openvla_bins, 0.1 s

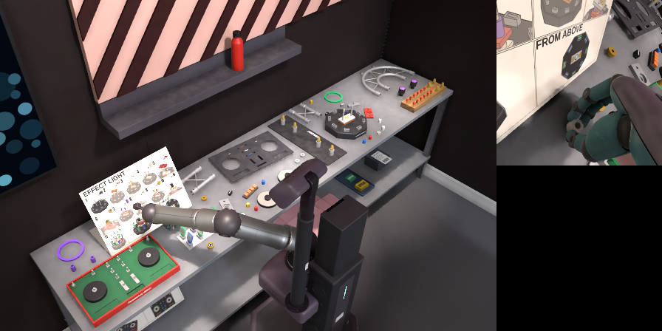R -333 265 2056, 1 74 67, 47 -60 65, 8, tips 15 36 124, 24 60 125, 6 60 125, -10 40 61, -21 40 55. Base. Camera 1588, -1 -75 -67

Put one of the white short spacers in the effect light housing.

129 117 122 128 115 117 0 128 128 128 128 128 128 128 128 128 128 128 128 128 128 127 128 128 128
